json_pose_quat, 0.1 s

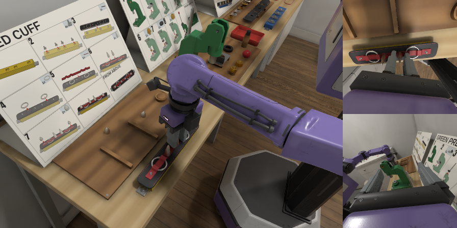R 563 -84 276, 2 100 -7, 98 -3 -22, 94. L 421 441 51, 0 0 -100, -41 -91 0, 22. Camera 303 857 574, 23 -67 -71, -91 -41 10
{"right": {"position": [0.563, -0.084, 0.276], "rotation": [0.528, -0.575, -0.453, -0.432], "gripper": 0.094}, "left": {"position": [0.421, 0.441, 0.051], "rotation": [0.002, 0.978, -0.208, 0.000], "gripper": 0.022}}

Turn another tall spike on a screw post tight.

{"left": {"position": [0.421, 0.441, 0.050], "rotation": [0.002, 0.994, 0.109, 0.000]}}
